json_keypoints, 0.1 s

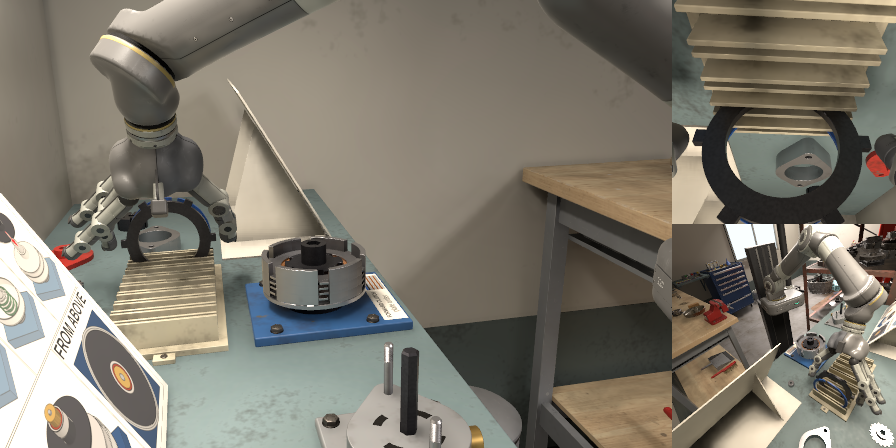R 790 -120 79, 18 -46 -87, 93 36 1, 141, tips 0 -84 177, 30 123 159, 0 80 179, -30 122 160. Base. Camera 424 640 332, 16 -95 -29, -99 -16 -2
{"arm": {"points": [767.9, -65.2, 183.4, 715.1, -149.2, 78.4, 865.0, -91.1, 79.6], "thumb": [0.0, -83.7, 176.5], "index": [30.3, 122.6, 158.9], "middle": [0.0, 80.4, 179.1], "ring": [-30.3, 121.7, 159.8]}, "base": [0.0, 0.0, 0.000]}

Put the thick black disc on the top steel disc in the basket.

{"arm": {"points": [767.6, -65.1, 180.8, 723.2, -145.9, 75.7, 857.0, -93.9, 77.2], "thumb": [0.0, -73.7, 175.5], "index": [30.3, 125.5, 157.1], "middle": [0.0, 71.4, 178.1], "ring": [-30.3, 124.9, 156.7]}, "base": [0.1, 0.0, 0.001]}
